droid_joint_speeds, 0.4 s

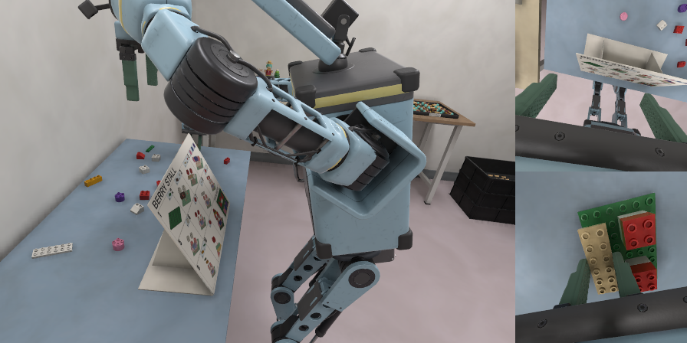R joints 82 60 -83 64 -94 72 -89, 505 -536 43, 0 0 -100, 100 4 0, 31. L joints 135 31 -82 82 113 -115 59, 464 180 501, 0 0 -100, 2 -100 0, 110. Torso joints 480. Base. Camera 230 828 681, -2 -88 -47, -99 -3 9

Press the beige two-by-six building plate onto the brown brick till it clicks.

[-0.01, 0.00, 0.00, 0.00, 0.00, -0.01, 0.00, 1.00, 0.00, 0.00, 0.00, -0.01, 0.00, 0.00, 0.00, 0.00, -0.001, 0.000, 0.000, 0.000]
